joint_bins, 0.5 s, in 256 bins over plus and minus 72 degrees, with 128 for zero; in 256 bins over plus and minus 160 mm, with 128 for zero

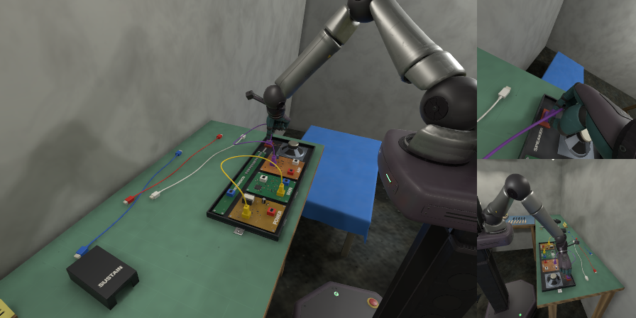R joints 54 61 30 96 83 -55 -34, 467 -361 57, 13 -6 -99, -26 -97 2, 4, tips 16 33 124, 16 59 126, 7 44 65, -10 42 58, -22 41 53. Torso joints 800. Base. Camera 362 635 557, 19 -82 -53, -97 -25 4

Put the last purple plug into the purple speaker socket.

128 130 127 126 126 130 126 0 130 145 117 132 112 116 128 129 126 128 129 126 128 129 126 128 128 128 128
